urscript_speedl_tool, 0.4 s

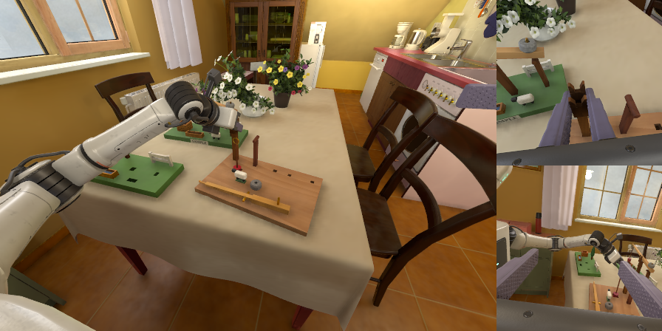R 225 63 148, -92 7 38, 38 1 92, 128. L -43 274 581, 34 57 75, 91 0 -41, 22. Base. Camera 418, 0 60 80, 100 0 0

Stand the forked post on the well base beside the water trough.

speedl(in_tool([0.000, 0.000, 0.000, 0.00, 0.00, 0.00]), a=5) # right
rq_move(0) # right
speedl(in_tool([0.076, -0.055, -0.102, 0.01, 0.00, -0.01]), a=5) # left
rq_move(255) # left
set_base([0.000, 0.000, 0.000])
